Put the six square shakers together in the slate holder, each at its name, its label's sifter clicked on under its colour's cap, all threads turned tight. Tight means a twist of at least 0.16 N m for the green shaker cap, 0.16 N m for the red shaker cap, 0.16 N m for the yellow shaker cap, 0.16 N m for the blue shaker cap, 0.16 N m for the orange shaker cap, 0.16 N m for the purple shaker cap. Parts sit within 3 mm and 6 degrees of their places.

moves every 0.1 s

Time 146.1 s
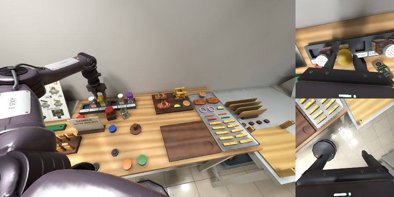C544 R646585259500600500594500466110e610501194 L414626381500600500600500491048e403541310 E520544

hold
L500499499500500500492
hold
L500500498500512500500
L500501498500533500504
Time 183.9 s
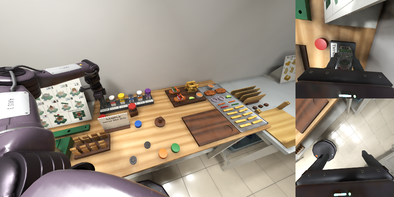C544 R646585259500600500594500466110e610501194 L416633377500600500473500596043e401540309 E520544

hold
hold
hold
hold
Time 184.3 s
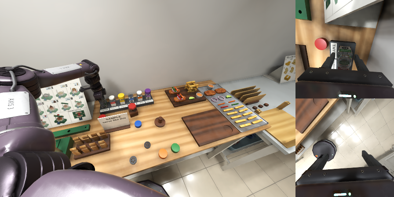C544 R646585259500600500594500466110e610501194 L416633377500600500473500596062e401540309 E520544

L500491499
L500478499
L500461498500496500500e499484496
L500447497500490500500
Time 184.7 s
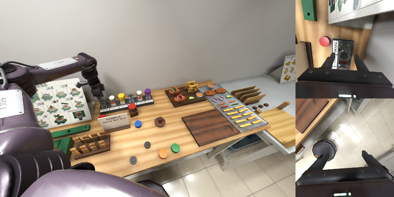C544 R646585259500600500594500466110e610501193 L417622377500600500469500595062e400537307 E520544

L500447490500480500500e496479491
L501461477500467500500e490478484
L501489469500458500500e485489481
L501524467499454500500e482510483
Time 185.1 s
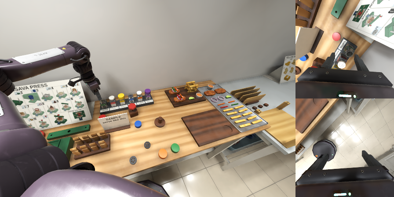C544 R646586259500600500594500466110e610501194 L417611368500600501426500567062e394530300 E520544

L501546469499453500500
L501552472500455500500e483531486
L501548475500462500500e488529490
L501540479500471500500e492520492
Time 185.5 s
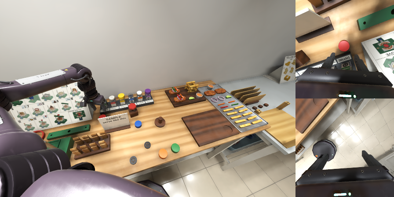C544 R647586259500600500594500466110e610501194 L418633356500600500401500511062e387543293 E520544

L501529485500481500500e496511496
L501520490500491500500
L501511495
L500504498
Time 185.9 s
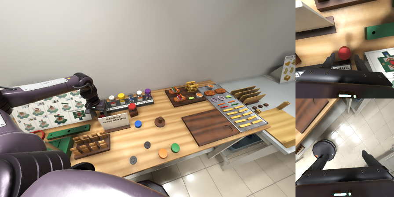C544 R646585259500600500594500466110e610501194 L418640353500600500400500499062e386546292 E520544

hold
hold
L499510500
Re501500501 L500520501e504505506
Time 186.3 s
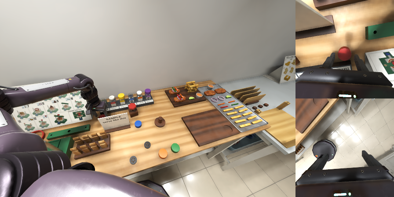C544 R646585259500600500594500466110e610501194 L418644354500600500400500499062e387546293 E520544

L500520500
L500514499
L500506500
hold
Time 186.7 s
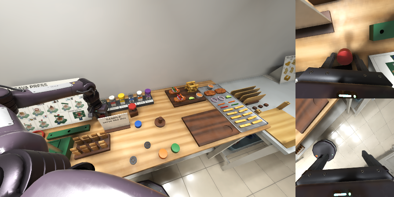C544 R646586259500600500594500466110e610501194 L418649354500600499400500499062e388548295 E520544

hold
hold
L500499499501500500482
hold
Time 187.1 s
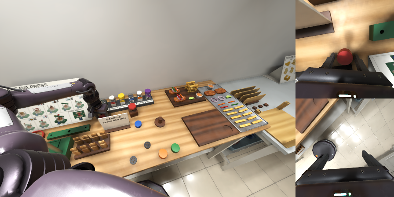C544 R646586259500600500594500466110e610501194 L418649354500600500400500499062e387548294 E520544

hold
hold
hold
L500500499500500500495
L500497499500498500500
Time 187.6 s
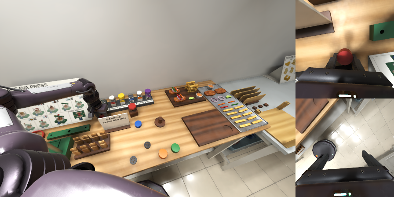C544 R646586259500600500594500466110e610501194 L418649354500600500400500499047e387548294 E520544

L500484499500491500500
L500469500500482499500
L500463501500469500500
L501464501500458500500
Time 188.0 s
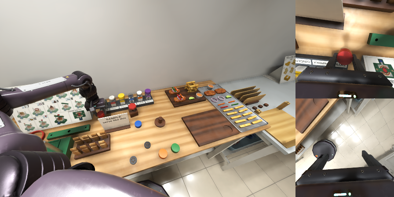C544 R646586259500600500594500466110e610501194 L418636354500600501407500463047e386547292 E520544

L502467503500452500500
L503471504499451500500
L504474506499452500500e507487508
L504476507500453500500e508480509
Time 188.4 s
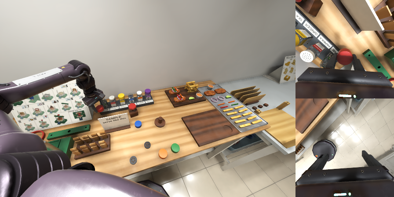C544 R647586259500600500594500466110e610501194 L420624357500600500456500410047e386545292 E520544

L505476508500453500500e509477509
L505477508500452500500e510477509
L506477511500450500500e512479511
L507479513500450500500e515480514
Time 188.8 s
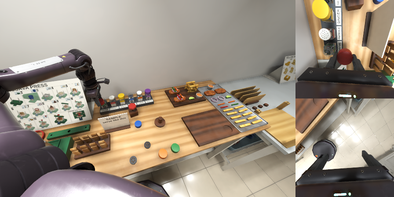C544 R646586259500600500594500466110e610501194 L422614362500600500528500404047e390535296 E520544

L508482514500450500500e516484515
L509484516500450500500e518486516
L510486518500450500500e519489517
L511488520500451500500e521490518
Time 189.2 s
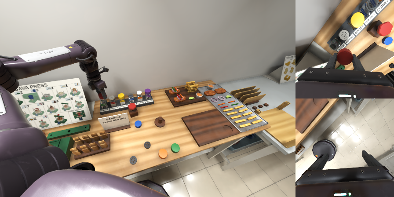C544 R646586259500600500594500466110e610501194 L426607370500600500586500450047e397529302 E520544

L512492521500451500500e523493519
L512497522500450500500e525497520
L511506520500451500500e523502519
L509515517501453500500e518509517
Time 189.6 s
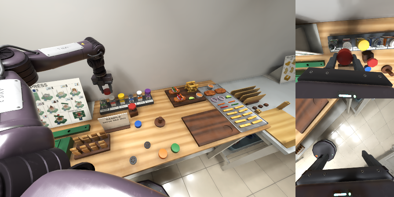C544 R646586259500600500594500466110e610501194 L431608379500600499598500521047e406527310 E520544

L506520512501459500500e513511513
L503521506501467500500
L501520502501478500500
L500518500500487500500
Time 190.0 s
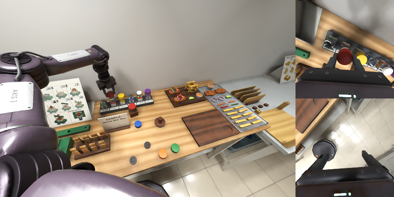C544 R646586259500600500594500466110e610501193 L433618382500600500579501561047e409532313 E520544

L500511499500494500500
hold
hold
hold
hold
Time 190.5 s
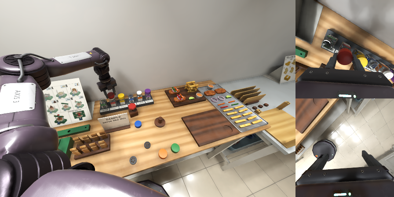C544 R646586259500600500594500466110e610501194 L433620382500600500577501563047e410534314 E520544

L500502498
L500506497500499499500
L500509498
L499511499
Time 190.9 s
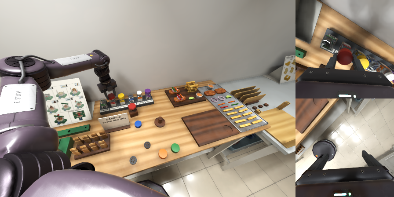C544 R646586259500600500594500466110e610501194 L433623382500600499577500564047e409535314 E520544

L499510499
L500508498500504500500
L500504499501523500500
L500502499500544500500e506493502
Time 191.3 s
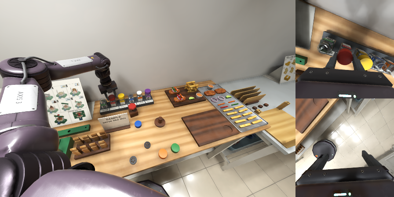C544 R646586259500600500594500466110e610501194 L433625382500600500590500544047e409536315 E520544

L499502499500553500500
L500502499500555500500
L500502499500555500500
L500502499500555500500e502503502
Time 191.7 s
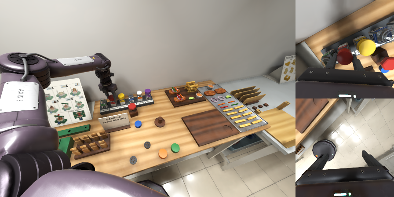C544 R646586259500600500594500466110e610501194 L433626382499600500593500464047e411533315 E520544

L500502499500555500500
L500502499500555499500e501502501
L501502499500556499500
L501502499500555500500e501505502
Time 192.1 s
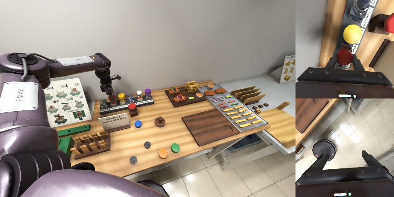C544 R646586259500600500594500466110e610501194 L433625382499600500537500407047e411533315 E520544

L501502498500555500500
L501502498500555499500
L501502498499556499500e502500501
L501502498499556499500e502504502
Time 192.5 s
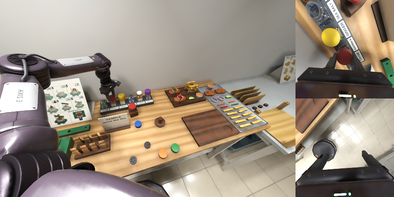C544 R646586259500600500594500466110e610501194 L433626382499600501457500410047e410533315 E520544

L501502498499555499500
L501502498500555499500e501502501
L501502497500555500500
L501502497499555500500e503501502
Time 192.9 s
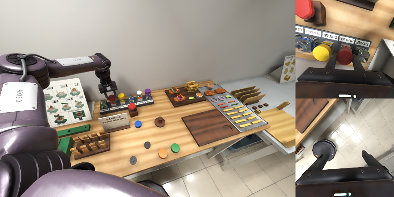C544 R646585259500600500594500466110e610501194 L433626382499600501405500470047e410533314 E520544

L501502497499555500500
L500502497499556499500e502503502
L500502497499555499500
L500502497499555499500e502503502
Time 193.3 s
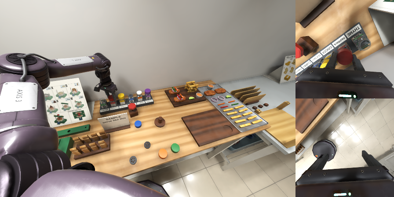C544 R646585259500600500594500466110e610501194 L433626382500600501413499550047e410533314 E520544

L500502497499556500500
L500502497499555500500e502503502
L499502497499555500500
L499502497499553499500
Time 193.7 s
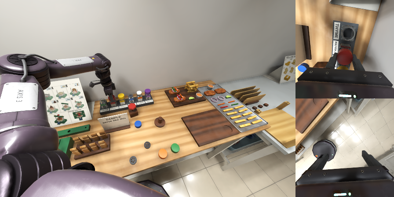C544 R646586259500600500594500466110e610501194 L433626382500600501478499598047e410534314 E520544

L499501497499545500500
L499500498499536500500
L499500498499524500500
L499500498500513500500
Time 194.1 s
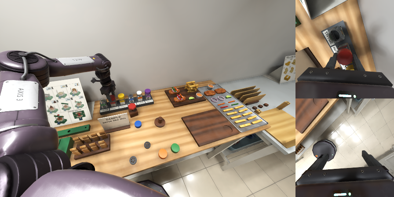C544 R646586259500600500594500466110e610501194 L433626382500600500524500597047e411532314 E520544

L499500498500506500500
hold
hold
L499500498499500500510
hold
